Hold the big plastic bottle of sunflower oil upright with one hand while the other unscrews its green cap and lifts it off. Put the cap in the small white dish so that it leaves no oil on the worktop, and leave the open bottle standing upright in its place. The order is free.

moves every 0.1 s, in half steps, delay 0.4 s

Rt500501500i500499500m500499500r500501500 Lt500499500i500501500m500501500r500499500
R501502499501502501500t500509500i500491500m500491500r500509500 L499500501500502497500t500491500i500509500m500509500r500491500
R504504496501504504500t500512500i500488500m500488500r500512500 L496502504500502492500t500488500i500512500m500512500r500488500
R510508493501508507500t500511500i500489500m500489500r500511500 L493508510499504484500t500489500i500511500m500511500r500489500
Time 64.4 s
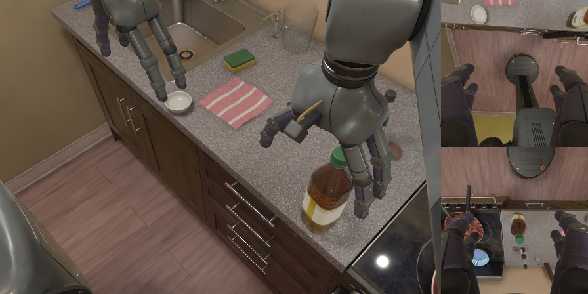C552 R535612329500600500430500571151t522413676i522587676m478587676r478413676e520549223 L460608383500600500570500429151t522588676i522412676m478412676r478588676e354544390

R512512492501510510500t500508499i500491499m500491499r500509499 L488512517499508476500t500492500i500511500m500511500r500489500
R514514492501514513500t500505500i500496500m500496500r500504500 L485512519501510469500t500495500i500511500m500511500r500489500e423570521
R517516489501516516500t500501500i500500499m500500499r500500499 L484512521501512466500t500495500i500511500m500511500r500489500e417586521
R519518488502516517500t500500501i500491501m500491501r500509501 L485514519501512466500t500494500i500511500m500511500r500489500e426602524
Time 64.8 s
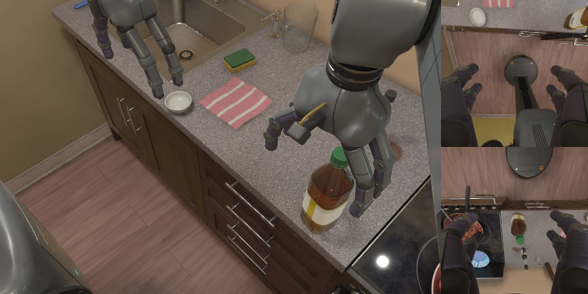C552 R536613328498600501432498573135t522423676i522577676m478577676r478423676e521549223 L460609384505600500569497428136t522578676i522423676m478423676r478578676e352546390

R519518488502516514500t500499500i500499500m500499500r500501500 L490514515499510470500t500493500i500511500m500511500r500489500
R519516491502516514500t500504500i500492501m500492501r500508501 L491512514501508475500t500492500i500511500m500511500r500489500
R517516492502514514500t500502499i500503499m500503499r500497499 L490512515501508477500t500492500i500511500m500511500r500488500
R514516492503514511500 L488510514501508477500t500491500i500512500m500512500r500488500
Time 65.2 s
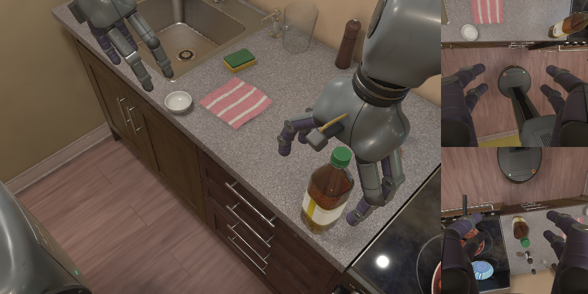C552 R539616326487599503441490580124t522428676i522572676m478572676r478428676e523553221 L457612389528596499560481422116t522570676i522435676m478435676r478565676e336561395

R511514495501512510500t500499500 L491510511499506479500t500491500i500512500m500512500r500488500
R511512495501512510500i500502500m500502500r500498500 L493510510500506480500t500491500i500512500m500512500r500488500
R513514493503512511500 L493510513502506482500t500491500i500512500m500512500r500488500e510628504
R513516493503512511500 L493510513500506480500t500489500i500505500m500505500r500495500e510626490
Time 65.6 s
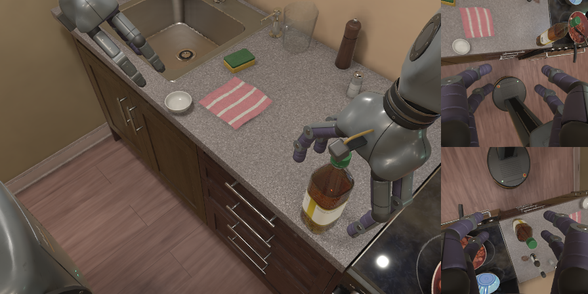C552 R542619324478597507451483585116t522431676i522566676m478566676r478434676e526558218 L456614391545589497551471419096t522561676i522447676m478447676r478553676e325587401

R513516493501512513500 L493510513499508479500t500488500i500505500m500505500r500495500
R513516493501514513500 L491512514501508477500t500488500i500503500m500503500r500497500
R513516496503514511500 L490512515501508477500t500498499i500506499m500506499r500494499
R513518496502516514500 L488514517501508475500t500498500i500502500m500502500r500498500
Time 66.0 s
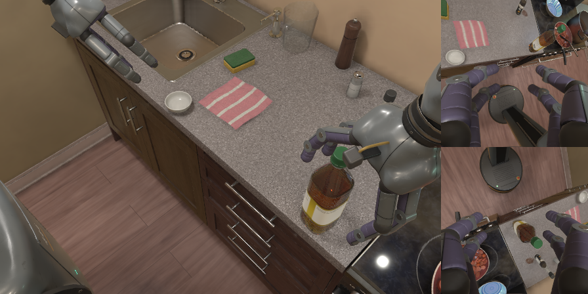C552 R544622323471595511461478589121t522429676i522570676m478570676r478430676e528562216 L455616394559580494541463416070t522550676i522461676m478461676r478539676e325618404

R517520495502518517500 L490514518501510472500t500496499i500505499m500505499r500495499
R519524493504518518500 L492516518501510469500t500487498i500513497m500513497r500487497
R520528495505520520500 L500520517504516466500t500499500i500501500m500501500r500499500
R518532496504524521500 L514522512506522469500t500501501i500496501m500496501r500505501
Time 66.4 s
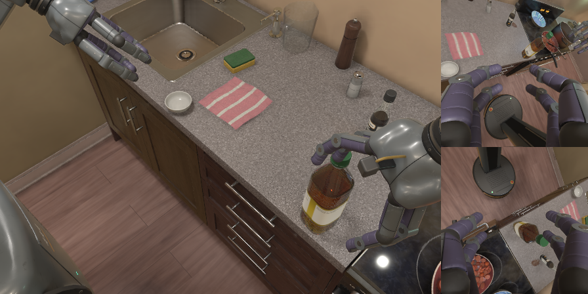C552 R547626322462591516474473593121t522429676i522570676m478570676r478430676e530566214 L453618398574566489526456414052t522538676i522467676m478467676r478533676e329646397

R520532498504526524500 L544518497513528482500
R518532499505524523500 L568514482520530498500
R517530500504520518500e507540485 L573510475520526509500i500498500m500498500
R514528500502518517500 L566504473519522515500
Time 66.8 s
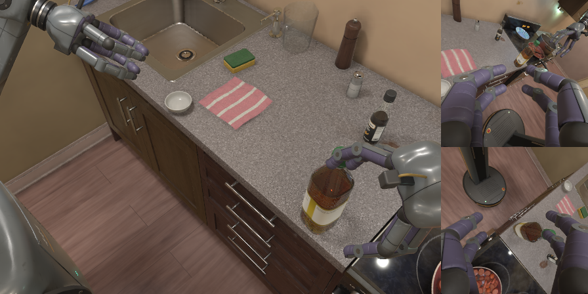C552 R551632321452584526494468594121t522429676i522570676m478570676r478430676e532573211 L453622401587546481505454412039t522532675i522473675m478473675r478527675e335669380

R511522500502518517500 L557500473518518516500e525432584
R508518500502516514500 L547500477515514513500
R507516502503512511500 L543500481512512510500
R506516503504512510500 L540500481512512510500
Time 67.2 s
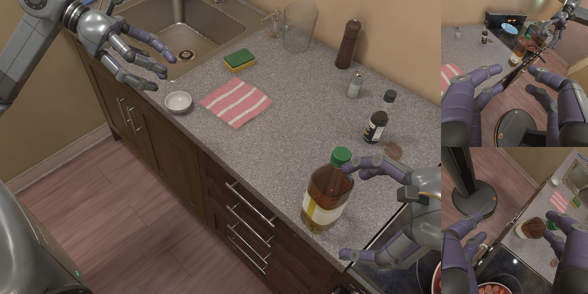C552 R555639322444575537515466593121t522429676i522570676m478570676r478430676e533581208 L467625397581549469485465407048t522534676i522467676m478467676r478533676e340667388

R506518503503512511500 L540502481512512510500e541452546
R508518503503512511500 L543500481512512510500
R508518503503514511500 L543500481512512510500
R507518504501514513500 L544500480512514510500
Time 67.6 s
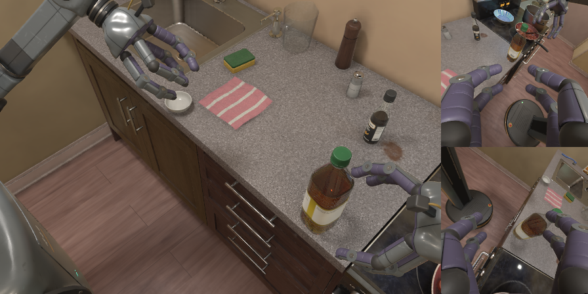C552 R557642322441568544529467590121t522429676i522570676m478570676r478430676e534586206 L477625392572561466477474406048t522534676i522467676m478467676r478533676e347653404

R507522504502514514500 L552500476514516512500
R508526506504518516500 L562502472518520513500
R510530507504520518500 L572502468521522516500
R511534509504524521500 L580502462522524518500
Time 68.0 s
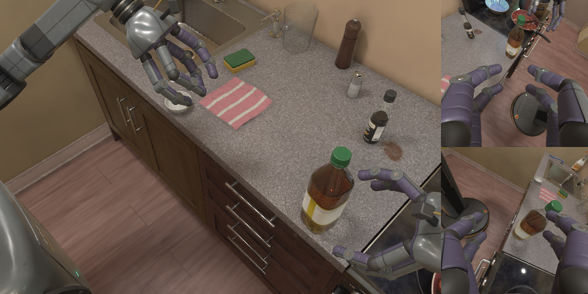C552 R558646323440561552541468585121t522429676i522570676m478570676r478430676e534591204 L486626387563570465469481407048t522534676i522467676m478467676r478533676e359646413

R511538512505526523500 L583502460525528518500
R508538514505524523500 L584502458525530518500
R508538517505524523500 L584502458524530516500
R507538519505526523500 L584504458524530516500e604424476
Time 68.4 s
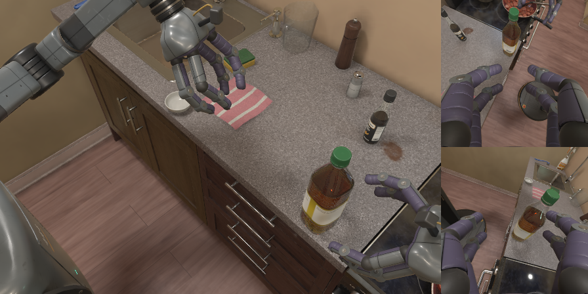C552 R560651325440554560554472579121t522429676i522570676m478570676r478430676e534595203 L498627382550579466458488410048t522534676i522467676m478467676r478534676e384641418

R505538520505526523500 L584504458524530513500e593400473
R505536520504526521500 L584504458524532513500e587402461
R504534518502524520500 L584504458522532512500e590410444
R501528516504518516500 L586504460522532512500e597428425
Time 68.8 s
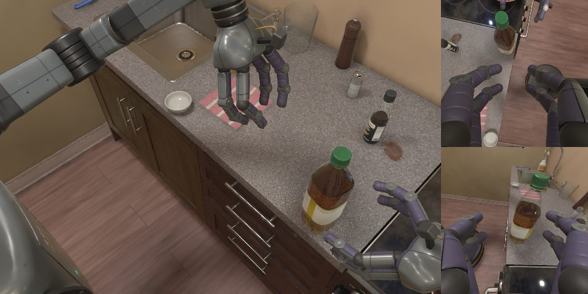C552 R562660329445539574574483565121t522429676i522570676m478570676r478430676e534601202 L519628372528592474437497423048t522534676i522467676m478467676r478534676e413629416

R501522513503514511500 L586504460521532513500
R501516510503510509500 L577506462518530510500
R501512507501508507500 L563504468515526507500
L544502477511518503500
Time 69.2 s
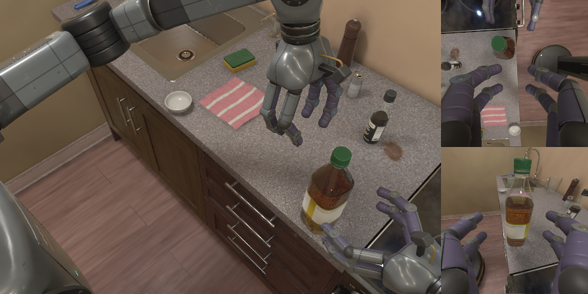C552 R564668334454529584587495550121t522430676i522570676m478570676r478430676e534604201 L537629363511598486420501441048t522534676i522467676m478467676r478534676e435608406

R497500503500502500500 L526500486506510500500
L511500497
hold
hold
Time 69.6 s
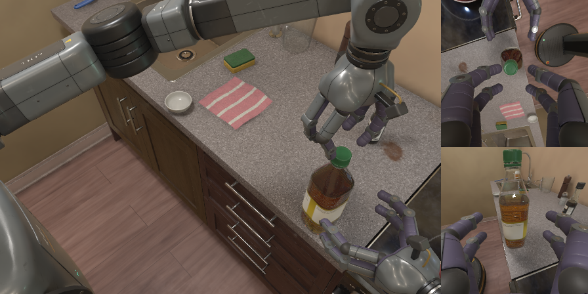C552 R564671336457525587590500544121t522430676i522570676m478570676r478430676e535604202 L551630356500600497409499458048t522534676i522467676m478467676r478534676e453596385

hold
R494500508t500506500i500496500m500496500r500504500 L499506499500504500500t500495500i500504500m500504500r500496500
R488502517i500495500m500495500r500505500 L497514497500506500500i500505500m500505500r500495500
R481504532i500495500m500495500r500505500 L499526499500506500500t500494500i500505500m500505500r500495500
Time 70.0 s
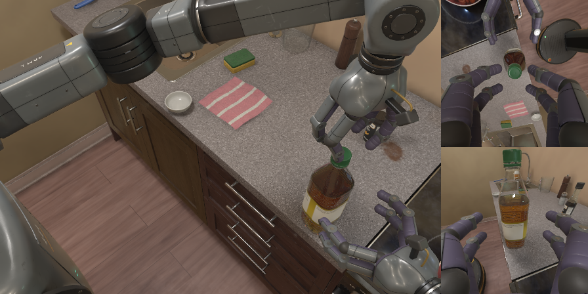C552 R564671336458525587590500543121t522430676i522570676m478570676r478430676e535604202 L555630355500600500408500462048t522534676i522467676m478467676r478534676e457594379

R476506545i500495500m500495500r500505500e518486530 L499534501500506500500t500494500i500505500m500505500r500495500
R478508546t500501500i500495500m500495500r500505500e516486529 L497532500t500495500i500505500m500505500r500495500
R481510541t500501500i500495500m500495500r500505500e516482532 L499526499500502500500t500494500i500505500m500505500r500495500
R482508536t500503500i500495500m500495500r500505500e518480536 L499520499t500495500i500505500m500505500r500495500
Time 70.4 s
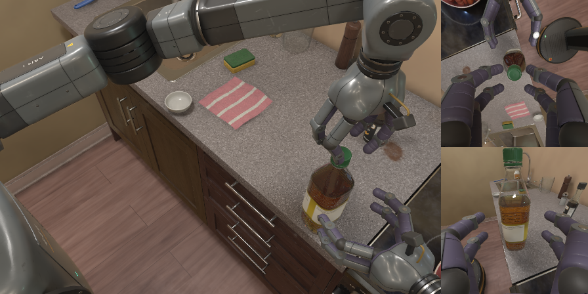C552 R562671338458525587590500543113t522435676i522567676m478567676r478433676e536603203 L555633354500600500406500465040t522530676i522470676m478470676r478530676e456595380

R482508534t500503500i500495500m500495500r500505500e515484533 L499516499t500495500i500505500m500505500r500495500
R485508528t500504500i500495500m500495500r500505500e511488526 Lt500495500i500505500m500505500r500495500
R490508518t500504500i500495500m500495500r500505500e508494520 Lt500495500i500505500m500505500r500495500
R496502510t500504500i500495500m500495500r500505500e504494510 Lt500495500i500505500m500505500r500495500
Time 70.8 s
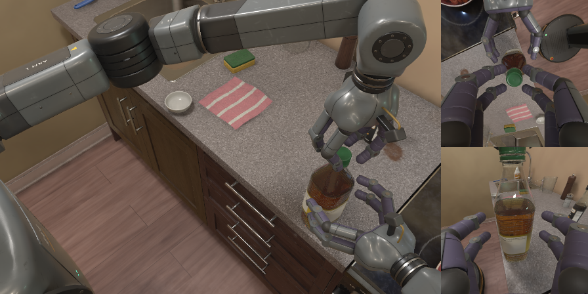C552 R558673348458525587590500543106t522436676i522561676m478561676r478439676e540599211 L555640354500600500406500467028t522523676i522476676m478476676r478525676e456599382

Rt500504500i500495500m500495500r500505500 L500500500t500495500i500505500m500505500r500495500
Rt500504500i500495500m500495500r500505500 Lt500495500i500505500m500501500r500498500
Rt500504500i500495500m500495500r500505500 Lt500495500i500505500r500500499
Rt500504500i500495500m500495500r500505500 Lt500495500i500505500r500500499
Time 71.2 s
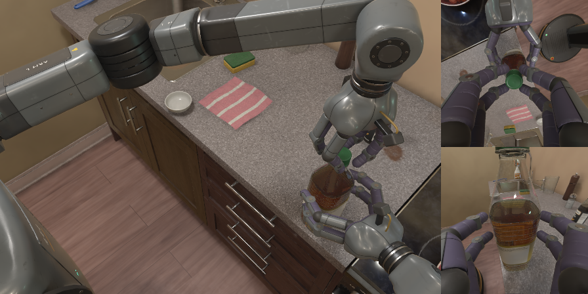C552 R555675354458525587590500543096t522441676i522555676m478555676r478445676e542596217 L555641354500600500406500467016t522516676i522481676m478481676r478519676e456600382

Rt500504500i500495500m500495500r500505500 Lt500495500i500505500
Rt500505500i500495500m500495500r500505500 Li500505500
Rt500505500i500500501m500501500r500501500 Li500505500
Rt500505500i500501500m500501500 Lt500495497i500506497m500508497r500494498
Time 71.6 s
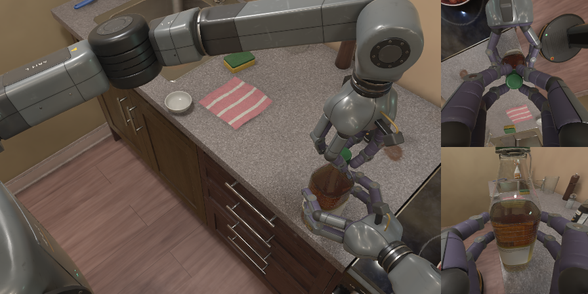C552 R555675354458525587590500543086t522445676i522551676m478551676r478449676e543596218 L555641354500600500406500467006t522511676i522486676m478481677r478518676e456600382

Rt500505500 Lt500488494i500516492m500518493r500484494
Rt500505500 Lt500481490i500524486m500527488r500475489
Ri500494500m500493500r500506500 Lt500483491i500522488m500524489r500478490
Rt500511498i500482498m500482498r500517498 Lt500487494i500517491m500518492r500483493
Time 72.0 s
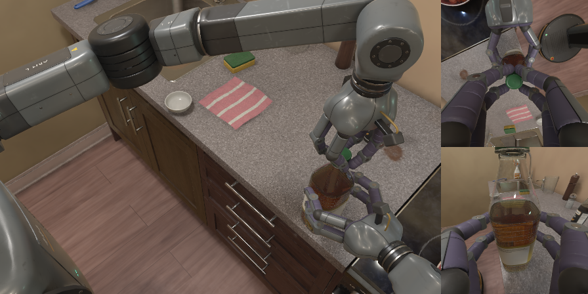C552 R555675354458525587590500543078t522450676i522548676m478548676r478453676e543596218 L555641354500600500406500467000t522508677i522490677m478481676r478518676e456600382

Rt500518497i500472495m500471495r500527495 Lt499487494i500518491m500519492r500483493
Rt500520496i500471494m500470494r500529494 Lt499485492i500521489m500522490r500480491
Rm500472494 Lt499483491i500523487m500524488r500477489
Ri500475495 Lt500482491i500525487m500525488r500476489
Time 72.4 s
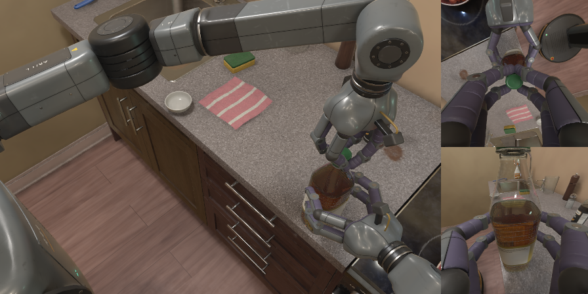C552 R555675354458525587590500543076t522454676i522549676m478549676r478453676e543596218 L555641354500600500406500467000t523506675i522492675m478485675r478515675e456600382

hold
Lm500525488
Lt499487494i500518491m500518492r500484493
Li500517492m500518493
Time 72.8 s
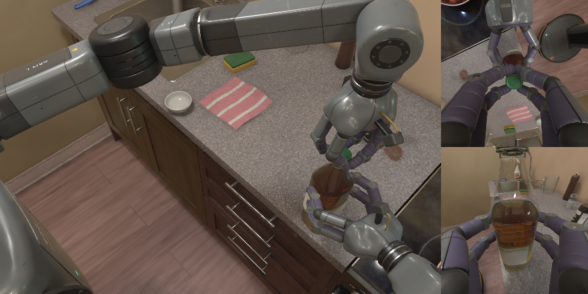C552 R555675354458525587590500543067t522457676i522543675m478544675r478457676e543596218 L555641354500600500405500467000t523506675i522492675m478485675r478514675e456600382

hold
Lt499483491i500524488m500524489r500478490
L499498499500496500500i500523488
L499498499500490500500
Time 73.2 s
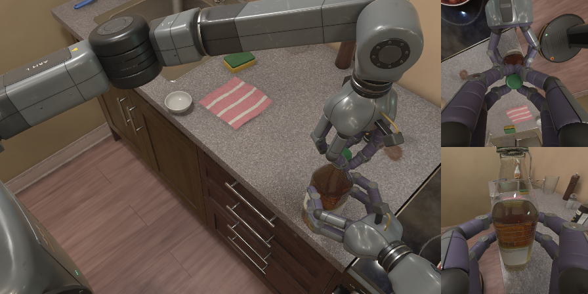C552 R555675354458525587590500543066t522458675i522542675m478543675r478458676e543596218 L555641354500600500405500467000t523506675i522492675m478485675r478514675e456600382

L499496501500484500500
L499496501500474500500t499481489i500527485m500527486r500475487
L500496500500460500500t499478488i500530482m500531484r500472485
L499496499500440500500t499476487i500533480m500534482r500469483
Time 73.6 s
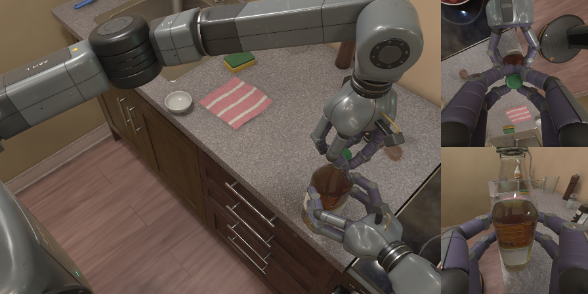C552 R555675354458525587590500543066t522457675i522542675m478543675r478458676e543596218 L555641354500600500406500466000t523506675i522492675m478485675r478514675e456600382

L497496500500418500500
L497496500500406500500
L499496499500402500500
L499496499500402500500
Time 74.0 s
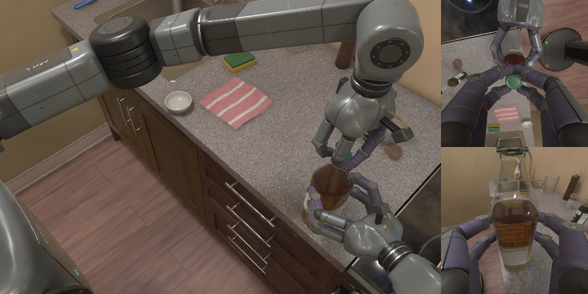C552 R555675354458525587590500543066t522458675i522542675m478543675r478458676e543596218 L555641354500600500418500443000t523506675i522492675m478486675r478513674e456600382

L499496499500402500500
L497496500500402500500
L497496500500402500500e501508499
L499496499500402500500
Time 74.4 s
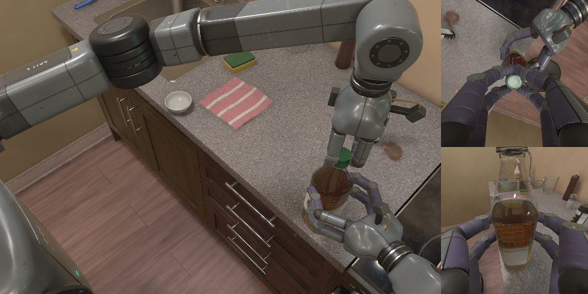C552 R555675354458525587590500543065t522457675i522542675m478543675r478458676e543596218 L555641354500600500476500403000t523505675i522492675m478486675r478513674e456600382

L497496497499402501500
L499496499499402501500
L499496499500402500500
L499496499500402500500
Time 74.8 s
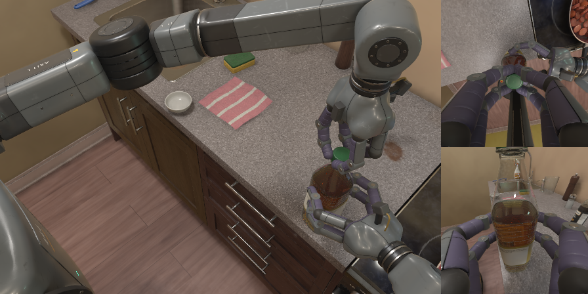C552 R555675354458525587590500543065t522457675i522542675m478543675r478458676e543596217 L555641355501600500549500413000t523505675i522492675m478486675r478513674e455601383

L499496499499402501500
L499496499499402501500
L500496497500402500500
L500496497500402500500e502512496
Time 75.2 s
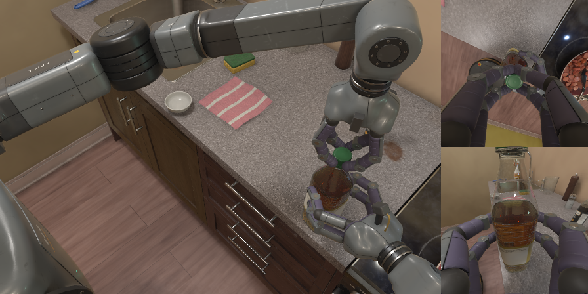C552 R555675354458525587590500543065t522457675i522542675m478543675r478458676e542597217 L555641355501600500592500462000t523505675i522492675m478486675r478513674e456602382

L499496499499402499500
L499496499499402499500
L499496499500402500500
L499496499499402501500
